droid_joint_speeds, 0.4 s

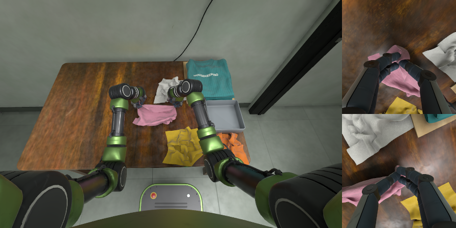R joints -15 17 87 32 -74 120, 608 -26 92, 15 0 -99, -31 -95 -5, 0, tips 0 -6 146, 12 4 147, -12 5 148. L joints 0 10 96 29 -71 127, 607 180 92, 16 4 -99, 66 -75 7, 0, tips 0 7 146, 12 -5 148, -12 -6 147. Torso joints 621. Base. Head 0 60. Camera 101 0 859, 50 0 -87, 0 -100 0

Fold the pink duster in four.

[0.03, 0.20, -0.47, 0.06, 0.18, -0.21, 1.00, 0.000, 0.000, 0.000, 0.000, 0.000, 0.000, 0.000, 0.000, 0.000, 0.00, 0.20, -0.45, 0.06, 0.15, -0.18, 1.00, 0.000, 0.000, 0.000, 0.000, 0.000, 0.000, 0.000, 0.000, 0.000, 0.000, 0.000, 0.000, 0.000, 0.00, 0.00]
